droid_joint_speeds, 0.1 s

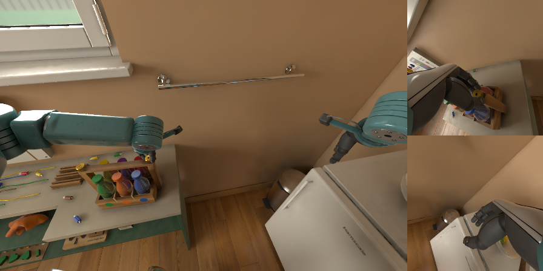R joints 102 64 -98 122 55 -92 97, 468 -336 291, 0 0 -100, 77 -64 0, 40, tips 15 20 124, 21 74 126, 4 74 125. L joints 88 45 -100 120 51 -105 134, 444 254 203, 3 -2 -100, -52 -86 0, 17, tips 16 -29 124, 22 -61 125, 4 -63 125. Torso joints 382. Base. Camera 126 12 643, 72 10 -69, 14 -99 0

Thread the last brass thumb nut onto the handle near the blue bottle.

[0.00, -0.01, 0.00, -0.01, 0.00, 0.00, 0.00, 0.58, 0.000, 0.000, 0.000, 0.000, 0.000, 0.000, 0.000, 0.000, 0.000, -0.01, -0.01, -0.01, -0.01, -0.01, 0.01, 0.00, 0.97, 0.000, 0.000, 0.000, 0.000, 0.000, 0.000, 0.000, 0.000, 0.000, 0.000, 0.000, 0.000, 0.00]
